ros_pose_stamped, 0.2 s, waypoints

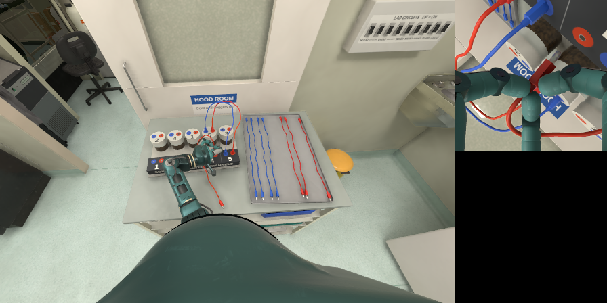R 610 -20 986, 72 -52 -46, 39 85 -36, 8, tips 0 -10 136, 15 8 134, -9 5 136. Base. Head -8 54. Camera 103 -10 1650, 58 -8 -81, -14 -99 0
pose: {position: {x: 0.6098, y: -0.0195, z: 0.9864}, orientation: {x: 0.090, y: 0.850, z: -0.260, w: 0.450}}
gripper: {position: 0.0081}
thumb: {thumb_x: 0.0000, thumb_y: -0.0101, thumb_z: 0.1360}
index: {index_x: 0.0145, index_y: 0.0084, index_z: 0.1340}
middle: {middle_x: -0.0089, middle_y: 0.0051, middle_z: 0.1363}
base: {forward: 0.0000, left: 0.0000, turn_left: 0.000}
head: {pan: -0.144, tilt: 0.950}

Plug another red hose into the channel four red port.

pose: {position: {x: 0.6138, y: -0.0209, z: 0.9813}, orientation: {x: 0.090, y: 0.851, z: -0.253, w: 0.452}}
gripper: {position: 0.0000}
thumb: {thumb_x: 0.0000, thumb_y: -0.0061, thumb_z: 0.1339}
index: {index_x: 0.0126, index_y: 0.0074, index_z: 0.1330}
middle: {middle_x: -0.0019, middle_y: 0.0011, middle_z: 0.1323}
